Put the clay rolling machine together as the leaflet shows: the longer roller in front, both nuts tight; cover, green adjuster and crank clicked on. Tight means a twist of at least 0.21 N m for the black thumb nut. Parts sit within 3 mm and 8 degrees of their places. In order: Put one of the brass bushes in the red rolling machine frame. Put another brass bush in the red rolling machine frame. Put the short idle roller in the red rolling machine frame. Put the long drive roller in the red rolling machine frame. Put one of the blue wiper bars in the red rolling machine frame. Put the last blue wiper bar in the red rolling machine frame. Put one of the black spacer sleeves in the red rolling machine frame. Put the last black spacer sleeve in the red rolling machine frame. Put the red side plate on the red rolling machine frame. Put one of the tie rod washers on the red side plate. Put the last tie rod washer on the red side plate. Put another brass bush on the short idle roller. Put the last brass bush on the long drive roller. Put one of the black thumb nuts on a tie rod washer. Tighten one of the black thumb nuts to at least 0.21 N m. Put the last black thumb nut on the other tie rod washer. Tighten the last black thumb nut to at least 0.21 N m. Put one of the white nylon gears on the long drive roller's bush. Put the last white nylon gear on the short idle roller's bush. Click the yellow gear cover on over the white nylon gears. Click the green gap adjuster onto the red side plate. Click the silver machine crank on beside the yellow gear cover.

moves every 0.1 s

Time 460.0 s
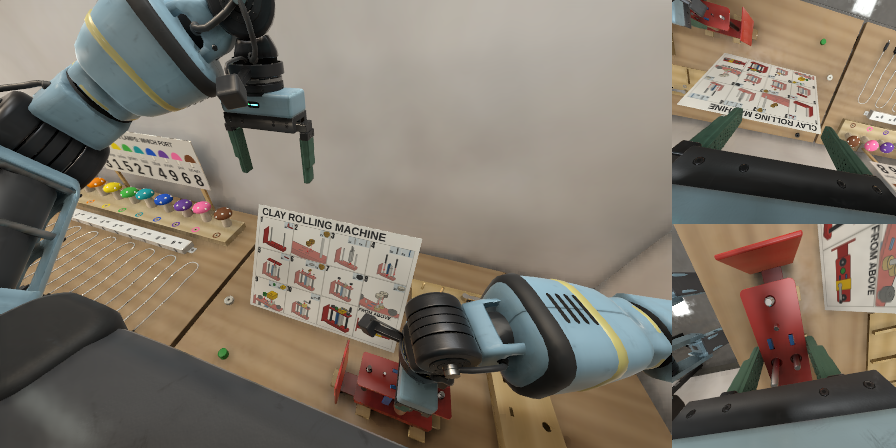C541 R530626280500600500531500595058e606563270 L473550339501600500405500532110e407530319

R500500500
hold
hold
hold
hold
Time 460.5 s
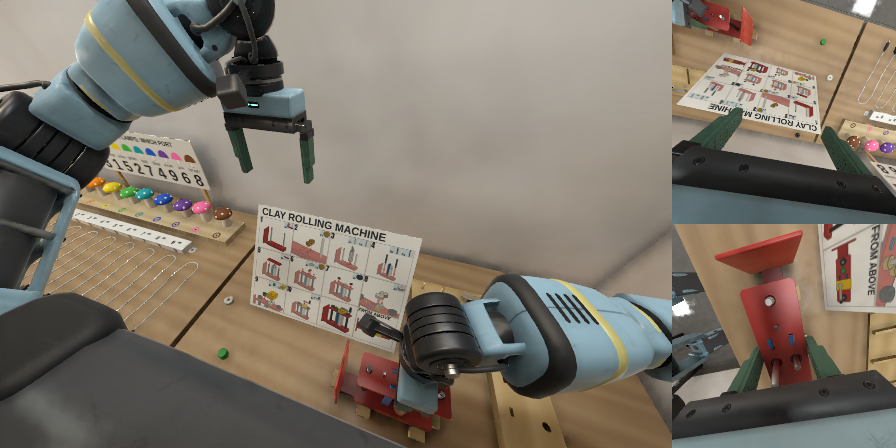C541 R530626280500600500531500595058e606563270 L473550339501600500405500532110e407530319

hold
R500500500500500500510
hold
hold
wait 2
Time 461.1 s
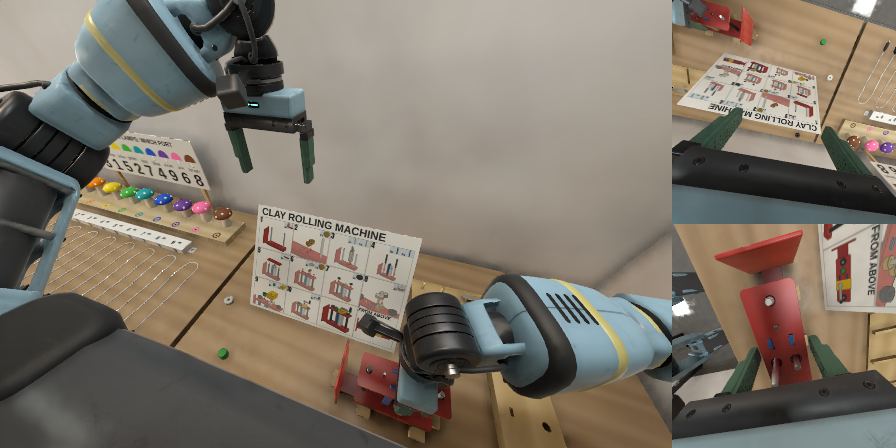C541 R530626280500600500531500595068e606563270 L473550339501600500405500532110e407530319

R500493500
R500483500
R500472500
R500465500499500500460
